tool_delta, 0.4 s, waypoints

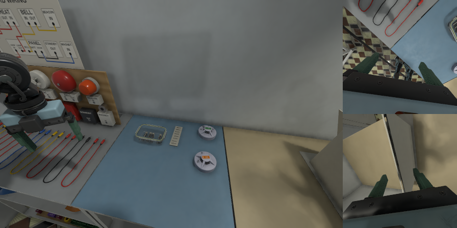R 602 306 226, 37 93 -8, -91 37 18, 70. L -341 313 276, 0 100 -1, 93 1 35, 110. Base. Camera 574, 0 61 79, 100 0 0

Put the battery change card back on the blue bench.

R500500540500500500500 L500500500500500500501 B500500500
